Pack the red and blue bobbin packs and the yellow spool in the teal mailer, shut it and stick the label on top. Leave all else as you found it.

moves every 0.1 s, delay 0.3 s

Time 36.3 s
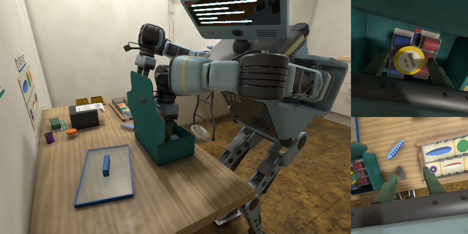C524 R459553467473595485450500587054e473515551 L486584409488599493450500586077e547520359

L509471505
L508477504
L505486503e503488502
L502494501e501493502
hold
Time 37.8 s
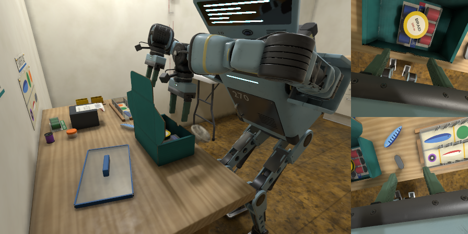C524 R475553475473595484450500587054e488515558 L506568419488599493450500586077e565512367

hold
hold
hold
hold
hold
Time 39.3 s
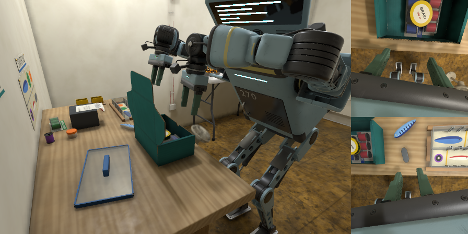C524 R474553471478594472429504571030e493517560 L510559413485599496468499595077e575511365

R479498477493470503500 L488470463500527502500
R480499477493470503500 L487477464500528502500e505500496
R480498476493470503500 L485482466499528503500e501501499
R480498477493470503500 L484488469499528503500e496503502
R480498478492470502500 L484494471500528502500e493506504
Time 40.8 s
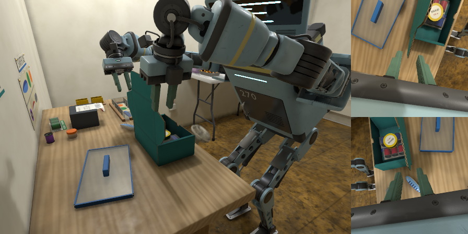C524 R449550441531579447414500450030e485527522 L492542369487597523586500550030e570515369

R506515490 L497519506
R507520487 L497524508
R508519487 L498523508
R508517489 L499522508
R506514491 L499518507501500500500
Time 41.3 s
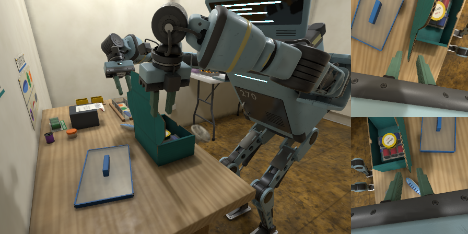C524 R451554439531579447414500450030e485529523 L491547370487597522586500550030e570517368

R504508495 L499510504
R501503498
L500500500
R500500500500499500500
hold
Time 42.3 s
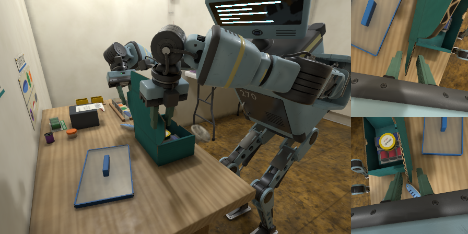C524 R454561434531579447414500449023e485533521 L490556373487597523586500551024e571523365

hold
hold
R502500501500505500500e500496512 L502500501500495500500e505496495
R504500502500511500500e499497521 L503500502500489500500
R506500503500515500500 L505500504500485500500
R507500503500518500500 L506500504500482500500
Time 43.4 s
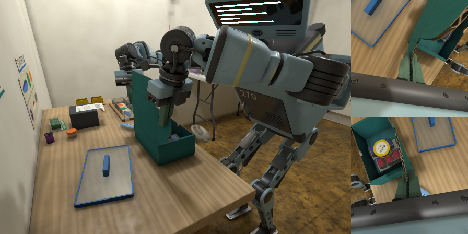C524 R457561435515579440403499476002e485533535 L492556375481597518569500572002e577522359

R508500499501520500500e503488509 L503500507500480500500
R508500498500519500500e502488504 L503500507500480500500
R508500498500519499500 L502500507500481500500
R508500497501519499500 L501500508501481500500
R508500496501520500500 L501500508501481500500
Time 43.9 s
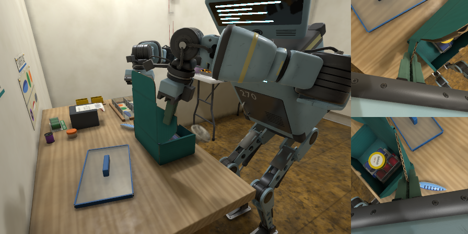C524 R462561436490578439401499516002e486527543 L495556378476597509534500594002e581519356

R508500495500519500500 L501500509500481500500
R508500495500519500500 L500500508500481500500
R508500494500519500500 L499500509501481500500
R507499493500519500500 L498500509501481500500e495493507
R507500493500518500500 L498500509500481501500e494492508
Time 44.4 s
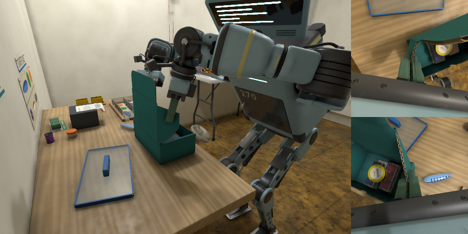C524 R466562435469578446414500550002e486523540 L495556382474597499499500600002e580517358

R507500492500518500500 L498500509500481501500e495492508
R507501492499518501500 L498501510500482502500e495495507
R508501493498517503500 L499502510499483505500
R509504496495512508500 L503505511497488510500
R510507498492507512500e500502492 L507507511494493514500
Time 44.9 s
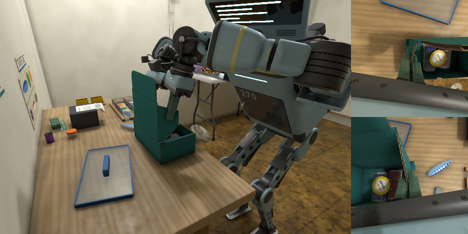C524 R469562432451578461438500578002e487519528 L495556386476596490462500592002e578514361

R510510500491503515500 L509509510492497516500
R509510501492500516500 L509511509492500517500
R508511501492499517500 L509513509492502517500
R507512501492498517500 L509514509492502516500e508503492
R506513501493497517500 L509515508492503515500
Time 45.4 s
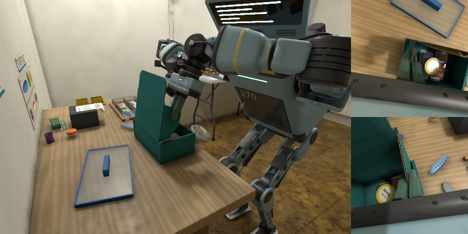C524 R473564432432563463454501589003e486520524 L497558389461589475445500584002e581513359

R504512501494496516500 L508515507492505513500
R503510500496496513500e499511496 L506514506494505510500
R502508499498497509500 L504511505496504507500
R502505498 L503508504499504503500
R501503498502498501500
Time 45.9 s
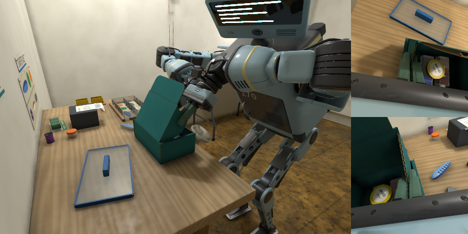C524 R476570434417529453451502587003e485530523 L502564392435564459447501585002e585516355

hold
R500502497502499500500 L500504504
hold
R500501497
L500504504502502498540
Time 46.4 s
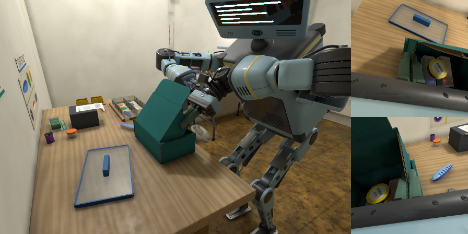C524 R476572434416523451449501586003e485531522 L503566392431558458448501586002e585517354

L500504504502502498540
R500501498 L500503503501502499538
hold
hold
hold
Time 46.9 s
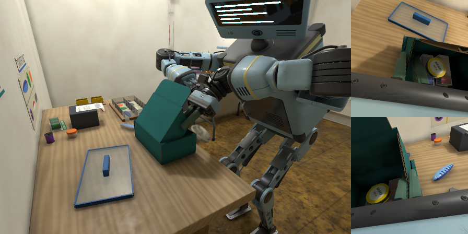C524 R477572433417524450448500586002e485531522 L503567393431560459449500586028e584518354

L501498500
L508492504e503492500
L517485509500501499500e506486500
L525477511499503497500e511481499
L529471510498505495500e517479496
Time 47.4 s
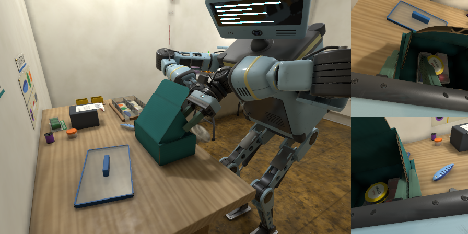C524 R477572433417525450448500586002e485531522 L504566393431560460450500586044e585517354

L530465505497509491500
L528461501496514487500e529487489
L523458498495518485500e527497487
L517459495494520484500e522498490
L506462492493521484500e514494496
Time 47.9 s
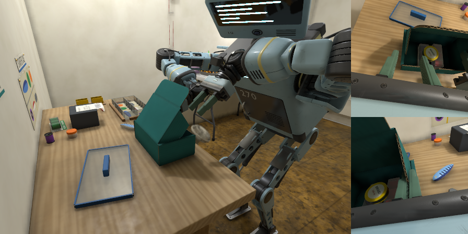C524 R476572434417524450449500586002e485531522 L516553398433564464457506590044e593508353

L495466490493522485500e502498500
L481473489493523486500e488504504
L470480489492523486500
L460487492492523487500
L455493496492523489500
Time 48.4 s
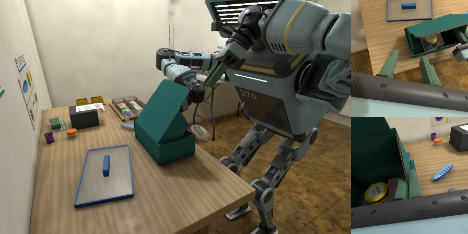C524 R477572434417524450449500586002e485531522 L522531395445581482502523597044e600507350

L453501502491522489500
L454506509491521488500
L460512518492521486500
L468517525494521484500e461497547
L479520528495521484500e467497546
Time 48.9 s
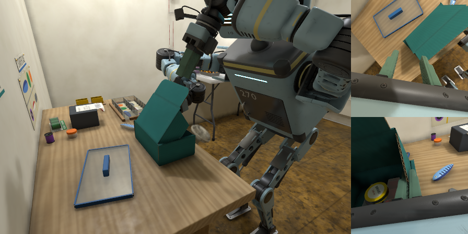C524 R477572433417524450449499586002e485531522 L503527392459591491544528585044e585506359

L489518527496519485500
L495516522498515487500
L497511516499510491500
L499505508499505496500
hold
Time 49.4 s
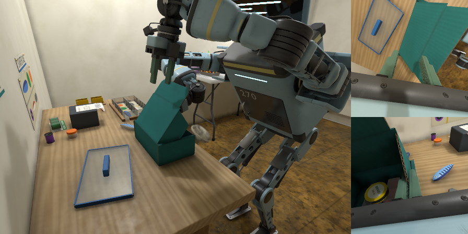C524 R476572434417524450449499586002e485531522 L488535405484599495580516559044e565505382

L500500499500500500500
hold
hold
L507505504
L514510507500500501500
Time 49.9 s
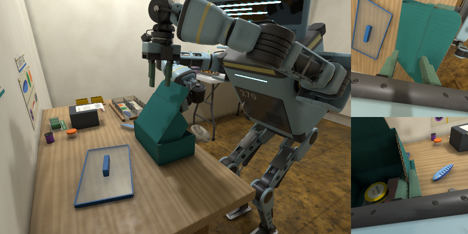C524 R477572434417524450449499586002e485531522 L487538409493600496586509550044e561507389

L516513508
L515514508500500501500
L514517508
L512520506
L507523504e501508492
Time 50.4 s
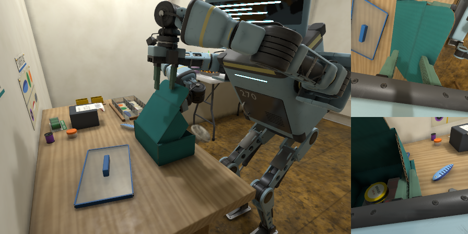C524 R477572434417524450449499586002e485531522 L492542412491599495586510551044e563509381

L501524501e501508494
L495523498
L491522495
L489522493
L487521493
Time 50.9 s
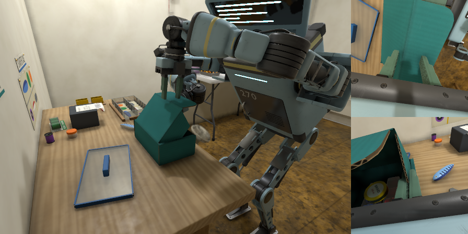C524 R477572434417524450449499586002e485531522 L495551413491599495586511551044e564513377

L488521493
L490522494
L494519496
hold
L500510499
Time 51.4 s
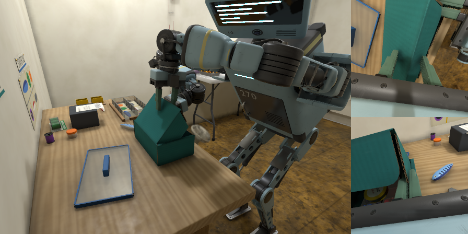C524 R476573434416525451449499586002e485531522 L490559411490599495586511550046e562518378

hold
hold
L501505500
L501503500
L501502500
hold
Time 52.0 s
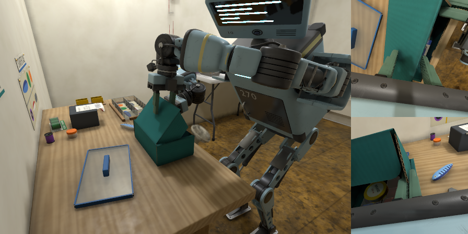C524 R476573434416525451449499586002e485531521 L489561410489599494585512550047e562518378

L500503501
L500503501500501499500
hold
R500499500499499501512
hold
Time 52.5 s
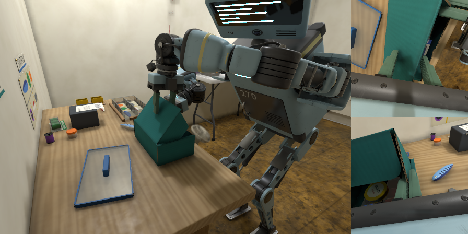C524 R476572434416525451449499586002e485531522 L489561410490599494585511551047e562518378

hold
hold
R501501501
R509499505
R517496510 L500503500500500500500
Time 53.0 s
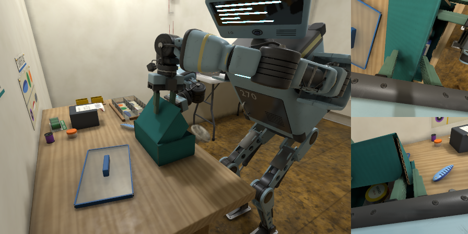C524 R477572433417524450448499586014e485531522 L489561410490599494586511550046e562519378

R521494513501500499500 L502505501498500504500
R520493515502501497500e500494503 L504509502496501508500
R511491516504501493500e501486511 L506512503494501512500
R500490516506500488500 L506515504492500515500e511497485
R495491516507500486500 L506516504492500516500
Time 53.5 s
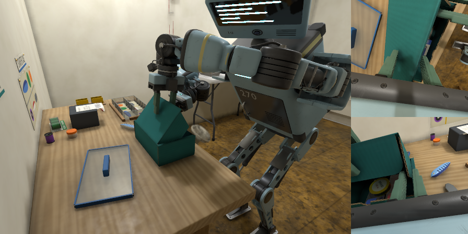C524 R484570438417525450448499586014e485530523 L490562410486599492585516550046e564519376

R494490516508500485500 L505515503492500515500
R494491515508500486500 L504513502494501512500
R495491514507500487500 L503510502496501508500
R497493511505500490500 L501506501498500504500
R497495508503500493500
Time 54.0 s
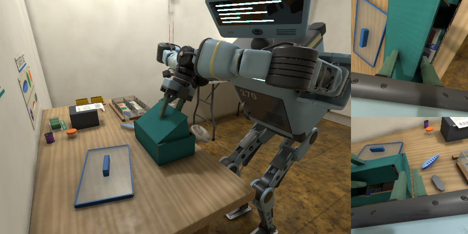C524 R483564447425549455449500586014e486521537 L492569412460589477576546545046e568518369

R498498504502500496500
hold
R500500500
hold
R499500501500500501522 L500502500500500498504
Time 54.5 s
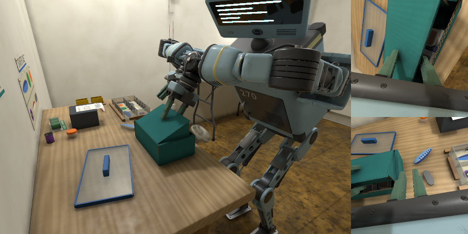C524 R482562451433562459448501586014e488519543 L493570412454585474573552543046e568519369

R493501503503498503500 L501503500502500495500
R486502506507496505500 L503503499505500491497
R479503508511494507500e503496511 L505505499507499486500
R476504510513492509500e504496513 L506505499508499483500
R474503511513491510500 L506505501509500482500
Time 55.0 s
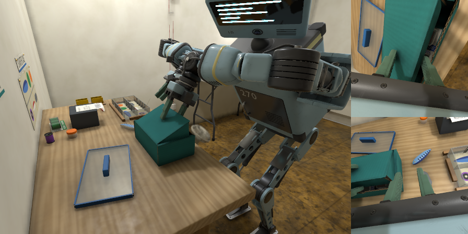C524 R480562452432561460447496585036e488519544 L493571412458588476576548544052e568519369

R473503511513491510500 L506504502509500482500
R474504510514492510500 L506506503510499482500
R474503510514492510500 L505507502510499482500e492506510
R474503511513491510500 L505509502509500483500e490507512
R473504511513491510500 L504512501508500484508
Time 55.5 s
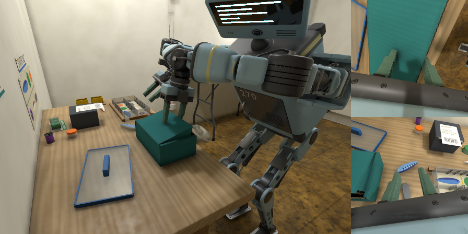C524 R465564458427557463438465570036e489519552 L497572413488599493585514550051e565523372

R474505510514492510500 L503516501507500487500
R473503509514492510500e503499509 L503519501505500490500
R473503509513491509500e504498508
R472504510513491509500e503505509 L503520501503500493500
R473504510513492510500e502510511
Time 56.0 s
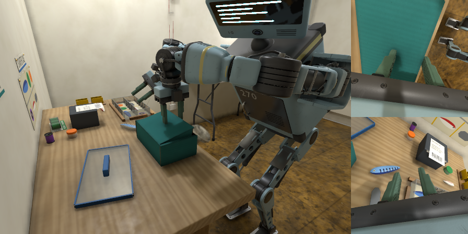C524 R452566463422551464438438547036e491519557 L497571414505600504586494550052e562524376

R473505509514492510500e501509507
R473504509514491510500e502504506
R473504509513491510500e503502508
R473504510513491510500e502508507
R473504510514492509500e501511506
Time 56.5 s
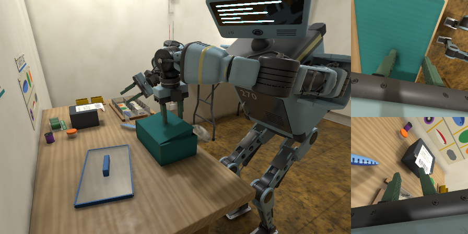C524 R437567468419545463446418519036e492522561 L497571414506600504586493550052e562524377

R473504509513492509500e501505504
R475504508512492509500
R480503507510494507500
R486503505507496505500
R492502502
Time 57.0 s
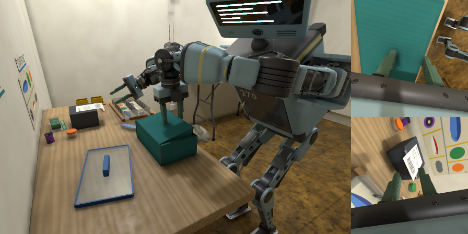C524 R424569473417539460461408491036e493525564 L497571414506600504586493550052e562524377

R497502500501499501500
hold
hold
R498502499
hold
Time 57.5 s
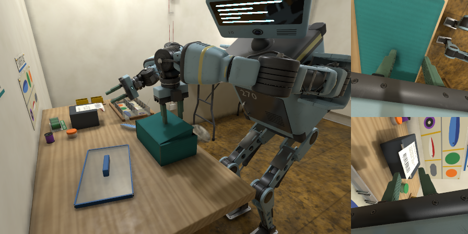C524 R420569475417537459467407483036e493525565 L497571414506600504586493550052e562524377

L503516501502500495516
L504508502
L502502501
L501496500
L501493500
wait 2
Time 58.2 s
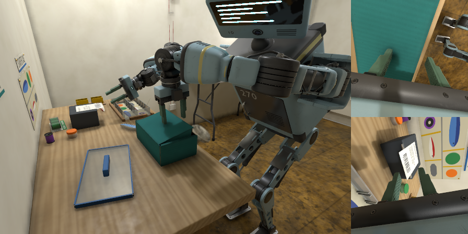C524 R420570474417537459467407483036e493525565 L498570414509599505586490550068e561523377

hold
hold
hold
L500501501
L501504501
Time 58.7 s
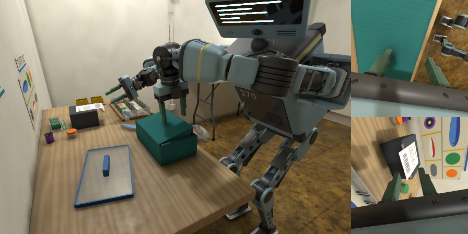C524 R420570474417537459467407483036e493525565 L498568414510599506586488550068e561523378

L502506501
L502506500
L501505500
L501507500
L501508500
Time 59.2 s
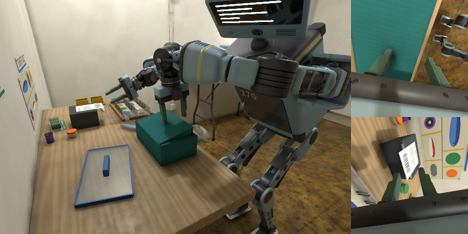C524 R420570474417537459467407483036e493525565 L499570415510599506586488550068e561524377

L501508500
L501508500
L501508500
L501508500
L500506500
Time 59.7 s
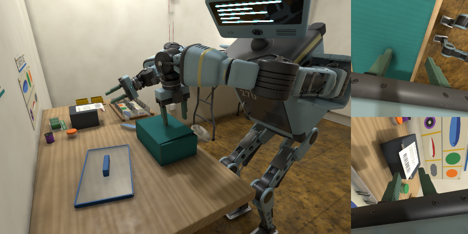C524 R420570474417537459467407483036e493525565 L500573415510599506586488550068e562526376

hold
hold
R491505495500499500522 L500493500
R482509491 L500483499
R480510490500499500500 L497476493501500501500e502486500
R483508491500498500500 L495477486503500503500e506487494
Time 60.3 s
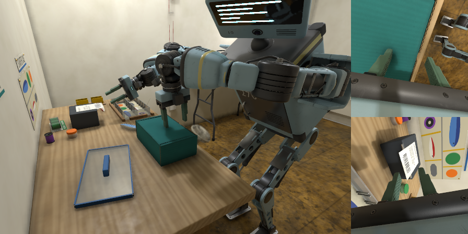C524 R420570474417537459467407483037e492526564 L500574415510599506586489550068e562526376

R490504495 L491477475504499506500
L488479467505499509500
L487480464506499510500
L488482466506499509500
L490486473504500507500
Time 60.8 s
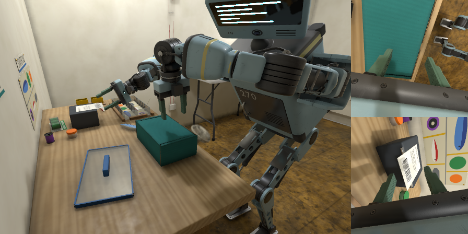C524 R411574470418537457467407482058e490527558 L498563409505599509586491550068e564521374

L493491482502500505500
L496495491501500503500
hold
hold
hold
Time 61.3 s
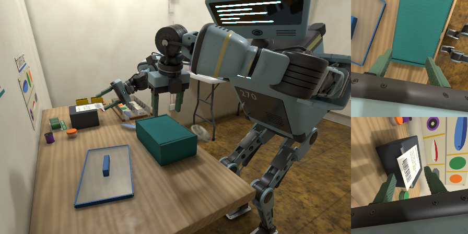C524 R412574470418537457467407482058e490527558 L493555393490598517586499551068e570520366

hold
R498502498
R496503497
R497502497
hold
hold
